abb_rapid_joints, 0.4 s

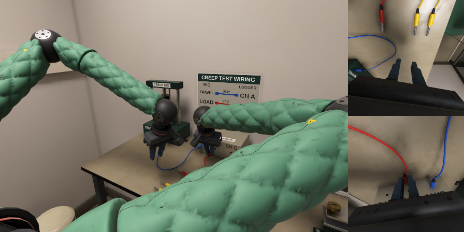R joints 119 50 -124 111 -96 65 -114, 804 -288 929, 34 -3 -94, 12 99 1, 13. L joints 128 5 -116 109 113 -79 156, 609 -123 988, 14 32 -94, -91 41 0, 29. Torso joints 545. Base. Camera 23 -505 1388, 84 43 -33, 44 -90 -4
T_ROB_R: MoveAbsJ [119.4,50.5,-123.7,110.6,-95.6,64.7,-113.6], vmax, fine, tool0;
T_ROB_R: g_MoveTo 12.5;
T_ROB_L: MoveAbsJ [127.9,5.0,-116.4,109.2,113.1,-79.1,155.7], vmax, fine, tool0;
T_ROB_L: g_MoveTo 28.5;
Set_torso [545.2];
Set_base [0.0,0.0,0.0];

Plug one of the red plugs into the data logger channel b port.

T_ROB_R: MoveAbsJ [118.9,50.0,-123.3,109.0,-95.1,64.6,-114.7], vmax, fine, tool0;
T_ROB_R: g_MoveTo 0.0;
Set_base [0.1,0.0,0.0];
